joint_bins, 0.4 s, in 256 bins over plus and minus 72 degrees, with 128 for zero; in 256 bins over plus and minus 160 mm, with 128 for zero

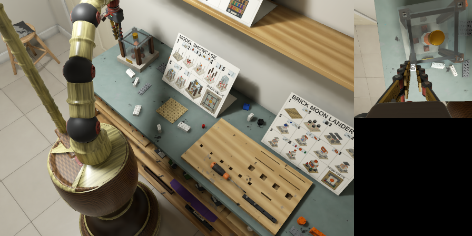R joints -49 37 19 58 0 66 39, 515 566 191, 0 0 -100, 18 -98 0, 15. Torso joints 216. Base. Camera -65 -753 1298, 35 47 -81, 79 -61 -1

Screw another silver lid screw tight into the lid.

129 128 128 128 128 128 36 28 128 128 128 128
